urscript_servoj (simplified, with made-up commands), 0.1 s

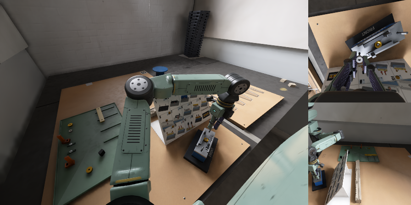R joints 23 109 88 96 71 90 -111, 380 -495 137, 0 0 -100, 15 99 1, 15. Torso joints 607. Base. Camera 230 -44 577, 67 -41 -62, -52 -86 0
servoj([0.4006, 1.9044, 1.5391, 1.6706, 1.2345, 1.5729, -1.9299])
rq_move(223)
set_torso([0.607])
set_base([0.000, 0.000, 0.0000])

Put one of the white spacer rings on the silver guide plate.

servoj([0.4004, 1.8991, 1.5452, 1.6751, 1.2402, 1.5663, -1.9314])
rq_move(240)
